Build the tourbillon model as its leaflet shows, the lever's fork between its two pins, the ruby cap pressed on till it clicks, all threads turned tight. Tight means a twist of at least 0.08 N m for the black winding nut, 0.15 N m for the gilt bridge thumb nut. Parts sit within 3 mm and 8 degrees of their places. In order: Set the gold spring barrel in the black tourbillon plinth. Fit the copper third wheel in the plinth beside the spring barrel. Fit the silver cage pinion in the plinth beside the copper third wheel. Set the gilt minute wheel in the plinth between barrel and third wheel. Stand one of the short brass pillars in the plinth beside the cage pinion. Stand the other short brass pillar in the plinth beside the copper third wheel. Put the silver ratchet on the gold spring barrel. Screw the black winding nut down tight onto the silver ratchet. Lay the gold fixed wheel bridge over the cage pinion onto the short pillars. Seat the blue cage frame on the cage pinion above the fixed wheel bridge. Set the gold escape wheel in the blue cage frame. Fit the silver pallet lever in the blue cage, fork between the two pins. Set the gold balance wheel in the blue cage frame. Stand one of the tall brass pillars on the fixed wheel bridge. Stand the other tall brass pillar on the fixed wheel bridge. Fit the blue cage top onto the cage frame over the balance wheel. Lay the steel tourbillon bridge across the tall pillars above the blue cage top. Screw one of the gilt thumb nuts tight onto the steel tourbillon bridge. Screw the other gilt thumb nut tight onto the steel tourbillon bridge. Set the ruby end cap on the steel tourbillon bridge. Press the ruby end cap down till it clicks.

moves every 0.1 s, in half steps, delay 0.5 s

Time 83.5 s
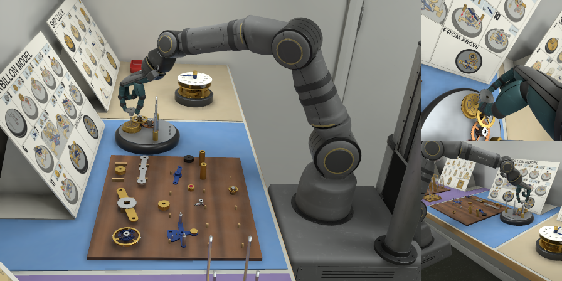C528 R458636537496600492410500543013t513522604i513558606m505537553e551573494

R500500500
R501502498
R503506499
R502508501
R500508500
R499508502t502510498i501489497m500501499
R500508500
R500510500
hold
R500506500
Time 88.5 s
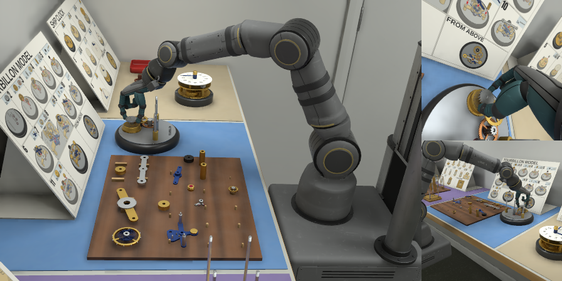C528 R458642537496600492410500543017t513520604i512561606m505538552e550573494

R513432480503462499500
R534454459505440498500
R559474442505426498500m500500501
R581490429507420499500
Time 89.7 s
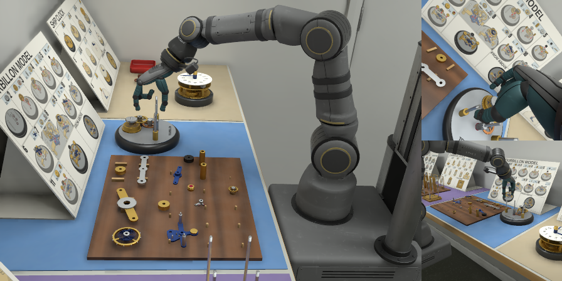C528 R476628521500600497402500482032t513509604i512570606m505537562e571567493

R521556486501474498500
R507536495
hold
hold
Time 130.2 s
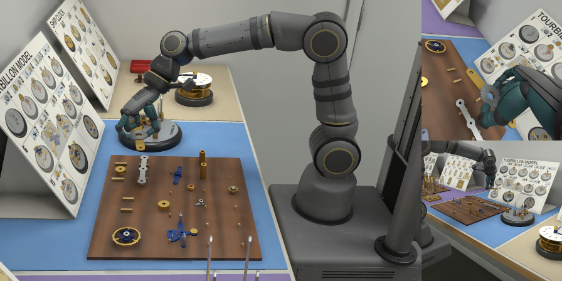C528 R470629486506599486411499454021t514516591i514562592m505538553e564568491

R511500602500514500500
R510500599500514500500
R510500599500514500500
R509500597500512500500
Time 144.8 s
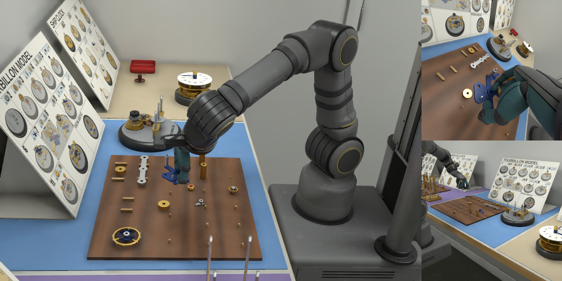C528 R493631454488599496477501597014t514521590i514559592m505538554e567568480

R470498655501414503500
R469498653500416504500
R471500649501420503500
R473502646501422503500t500503500i500498499
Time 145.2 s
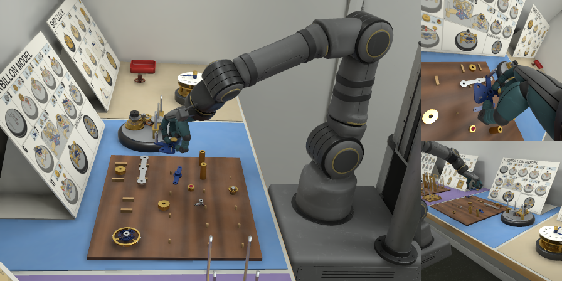C528 R489629479492599491434501575014t514521590i514559592m505538554e585566489

R473500641503424504500
R475494615504438506500t500501501i500496501m500499508
R480488575504458509500t500502501
Ri500497501
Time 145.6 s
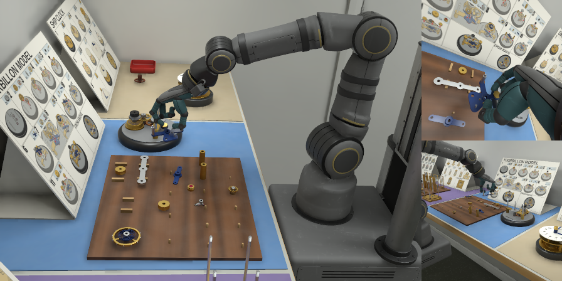C528 R484629504498599487405502533010t514524589i515556591m505538554e586566496

Rt501502500i501496500m500500503
Rt501502500i501495500
Rt500503500
Rt500503500i500495500
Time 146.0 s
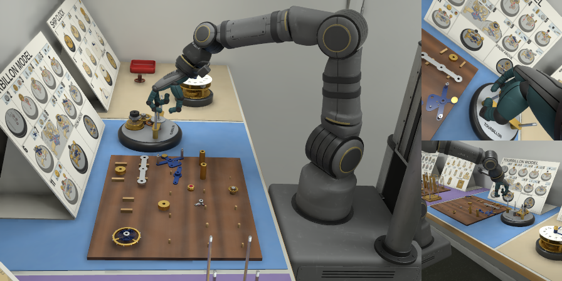C528 R481630523504599486400504499007t514526590i515554590m505537555e570567492

Rt500503500i500495500
Rt500504500
R496492495t500494500i499509500
R491480487500502500500t499488500i498516500
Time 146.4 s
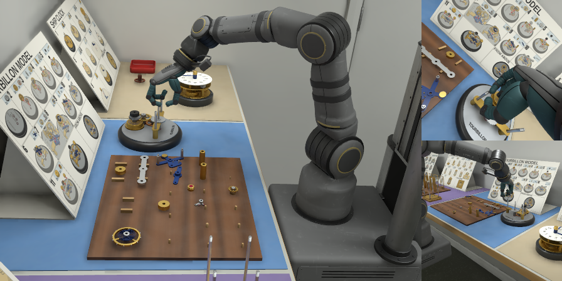C528 R480629528502599488401501490001t515528590i516548592m505536562e563568489

R491478464t499485501i498519500
R502494431500506500500t499488501
R520526409500508500500t499493500
R543562398500508500500
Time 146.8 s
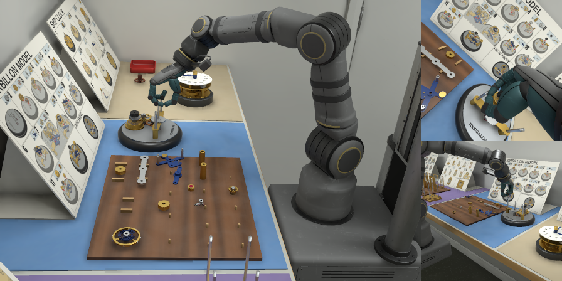C528 R480629528502599488401501490000t515532591i516544592m505536563e563568489

R548586410499506502500
R543598434501504503500
R528592458499504502500
R515576479500504500500
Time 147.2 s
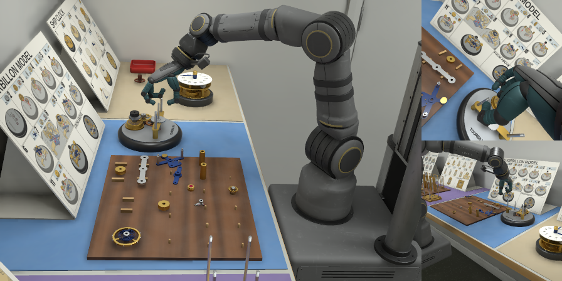C528 R479627523502599488400501491019t514518591i514562592m505536563e567567490

R506552492
R503530499
hold
hold
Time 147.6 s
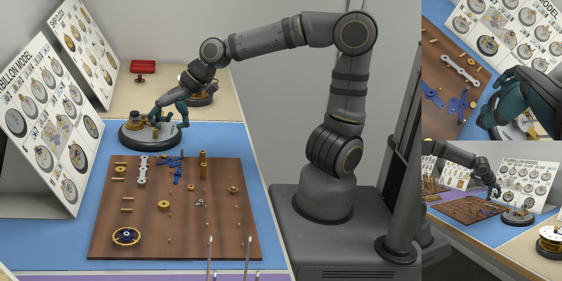C528 R486640508501599488400500496023t513515591i514564592m505536563e583567500

hold
hold
hold
R498510499
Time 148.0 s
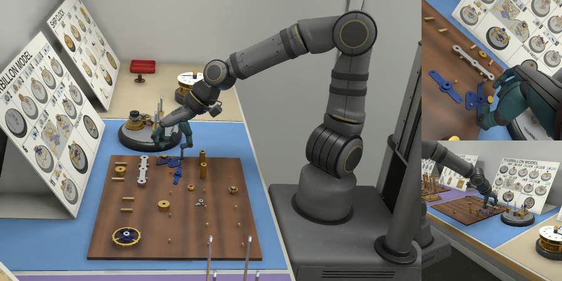C528 R487648507501599488400500497023t513515591i514564592m505536563e581567499

R498524499
R498538499
R498542499
R499536502
R499524502
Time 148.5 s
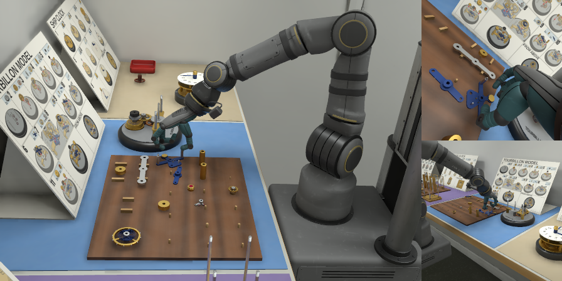C528 R488648507501599488400500497023t513515591i514564592m505536563e581567499

hold
R499506502
hold
hold
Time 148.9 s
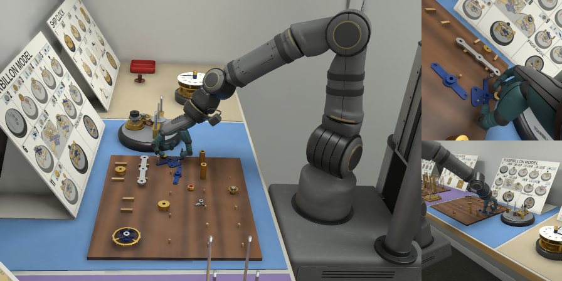C528 R487654506501599488400500497023t513515591i514564592m505536563e578566498

hold
hold
hold
hold
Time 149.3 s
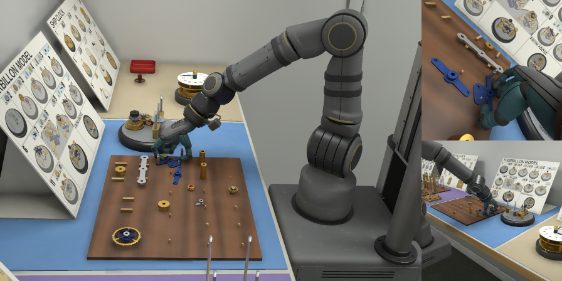C528 R487656507501599488400500497023t513515591i514564592m505536563e575566496

R498502499
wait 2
Ri499500500
Rt501500500
hold
R500502500
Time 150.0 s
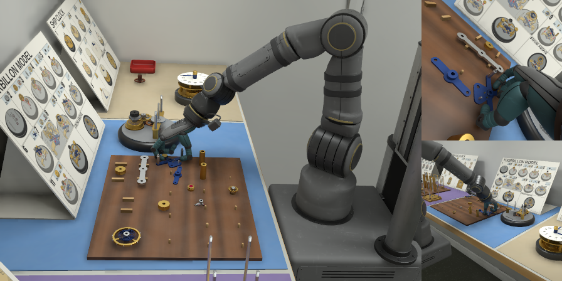C528 R487656507500599488400500497023t513515591i514564592m505536563e575566496

hold
Rt501505500i501495500
hold
Rt500504500
Rt500503500i500495500
Ri500495500
Rt500502500
Rt500503500i500501500
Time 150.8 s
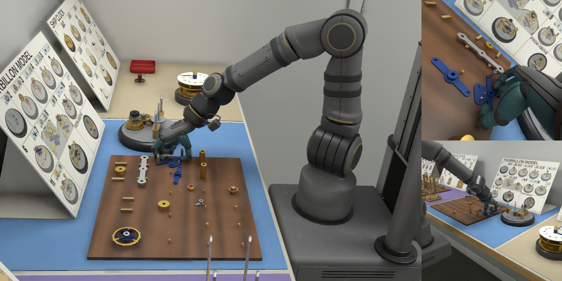C528 R487656506500599488400500497020t514517590i514562591m505536563e575566495

Rt500504500i500501500
Rt501505500
hold
hold
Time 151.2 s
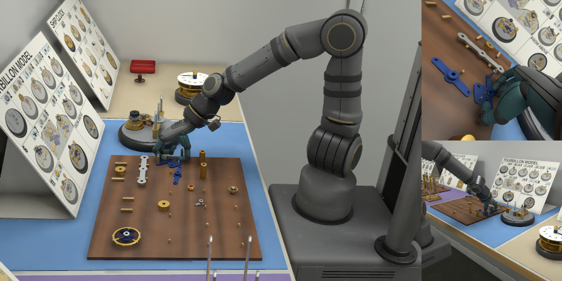C528 R487656506501599488400500497015t514520591i514558592m505536563e575566495

Rt500504500
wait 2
Rt500499500
Rt500502499i500496499m500500499
Rt500503498m500500497
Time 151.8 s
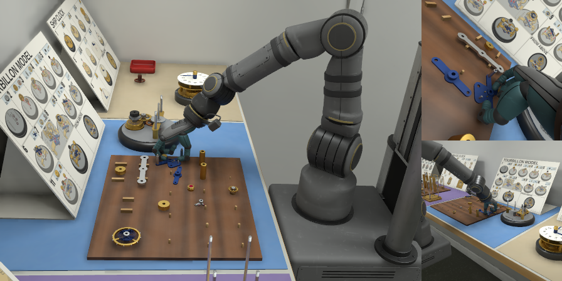C528 R487656506501599488400500497014t514522591i514560592m505536563e575566495

Ri501496499
Rm500500497
Rm500500497
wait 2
R500494500m500500497
R500486500
R498472499
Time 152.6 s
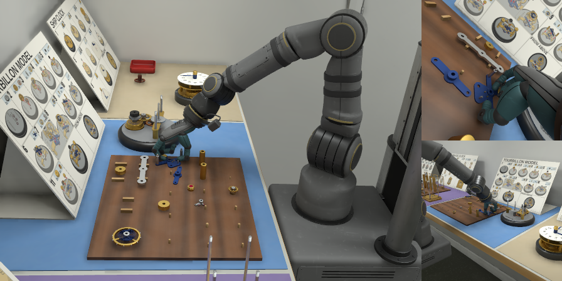C528 R487656507500599488400500497014t514521590i514559591m505536558e575566495

R497454501
R495434504500496500500
R490418511500490500500m500501500
R476408528500484500500i500496498
R464408549500480500500m500501499
